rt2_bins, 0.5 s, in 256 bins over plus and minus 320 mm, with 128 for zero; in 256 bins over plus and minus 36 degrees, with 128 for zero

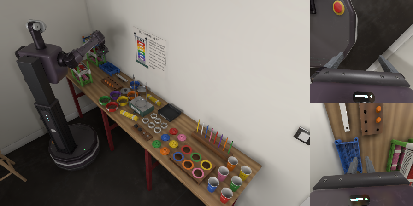R 580 -225 976, 0 0 -100, -84 54 0, 24. L 74 293 393, 0 0 -100, 0 100 0, 110. Base. Camera -1187 -1265 2101, 72 20 -66, 26 -96 0

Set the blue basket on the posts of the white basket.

0 151 115 103 128 128 133 200 128 128 128 128 128 128 0 128 128 128
